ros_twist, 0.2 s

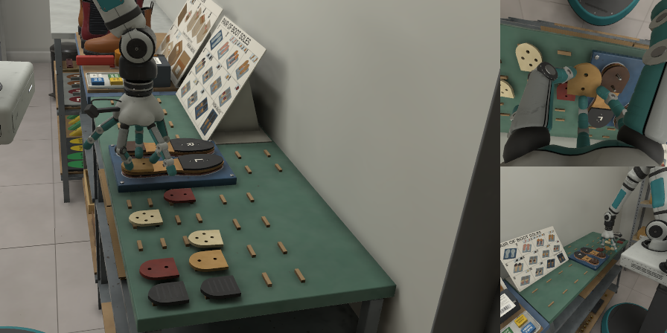R 407 -32 89, 0 -1 -100, 62 79 0, 47, tips 0 -32 148, 111 -36 130, 19 25 148, -19 25 148, -112 -37 129. Base. Camera 393 -1233 641, 19 89 -42, 98 -18 8

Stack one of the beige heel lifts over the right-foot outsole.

twist: {linear: {x: -0.016, y: 0.239, z: 0.030}, angular: {x: 0.00, y: 0.00, z: 0.00}}
gripper: {position: 0.032}
thumb: {thumb_x: 0.000, thumb_y: 0.000, thumb_z: 0.000}
index: {index_x: 0.000, index_y: 0.000, index_z: 0.000}
middle: {middle_x: 0.000, middle_y: 0.000, middle_z: 0.000}
ring: {ring_x: 0.000, ring_y: 0.000, ring_z: 0.000}
little: {little_x: 0.000, little_y: 0.000, little_z: 0.000}
cmd_vel: {linear: {x: 0.000, y: 0.000}, angular: {z: 0.00}}
